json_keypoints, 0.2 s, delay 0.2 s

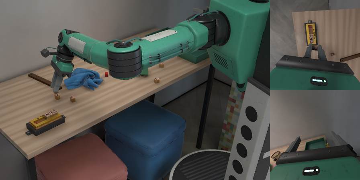R 635 -205 995, 96 27 -7, 26 -96 -14, 110. L 303 762 899, -2 37 -93, 100 4 0, 21. Base. Camera -898 1063 1648, 74 -41 -53, -47 -88 4
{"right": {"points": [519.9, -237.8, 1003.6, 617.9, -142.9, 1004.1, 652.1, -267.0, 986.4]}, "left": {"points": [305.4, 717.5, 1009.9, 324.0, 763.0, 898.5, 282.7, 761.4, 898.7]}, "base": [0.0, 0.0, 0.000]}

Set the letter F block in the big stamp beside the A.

{"right": {"points": [519.6, -237.9, 1003.6, 617.7, -143.0, 1004.1, 651.8, -267.2, 986.4]}, "left": {"points": [286.0, 783.9, 957.8, 283.6, 830.2, 846.6, 264.3, 825.1, 846.7]}, "base": [0.0, -0.1, 0.000]}
